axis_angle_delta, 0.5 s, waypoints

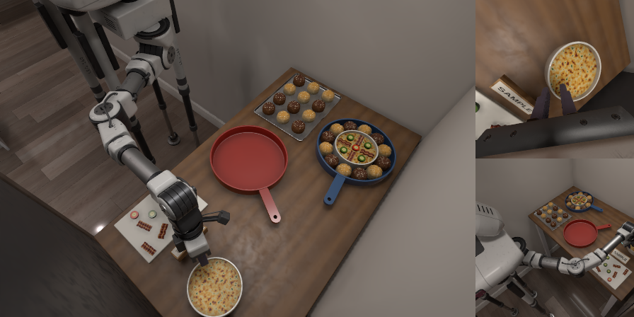R 844 -389 78, 30 -13 -94, 87 -36 33, 21. Camera 1032 -456 830, -36 40 -84, 75 66 0

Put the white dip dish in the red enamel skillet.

position: 0.2 0.3 -4.2; rotation: -0.53 -0.55 -0.65 0.6
